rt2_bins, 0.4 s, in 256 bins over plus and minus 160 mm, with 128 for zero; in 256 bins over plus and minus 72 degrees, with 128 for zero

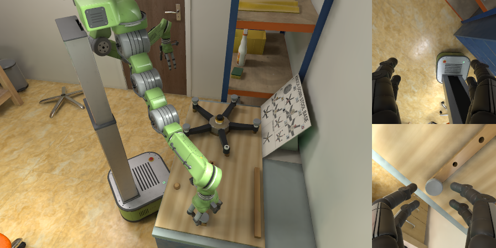R 89 -756 102, 0 1 -100, 99 12 0, 58, tips 18 -37 146, 18 37 146, -18 37 146, -18 -37 146. L 426 274 142, 0 0 -100, 0 -100 0, 126, tips 18 74 147, 18 -74 147, -18 -74 147, -18 74 147. Base. Camera -160 -1105 991, 33 64 -70, 88 -48 -2

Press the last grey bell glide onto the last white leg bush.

0 127 128 122 128 128 128 136 128 128 128 128 128 128 128 128 128 128 128 128 128 128 128 128 128 128 0 128 128 128 128 128 128 128 128 128 128 128 128 128 128 128
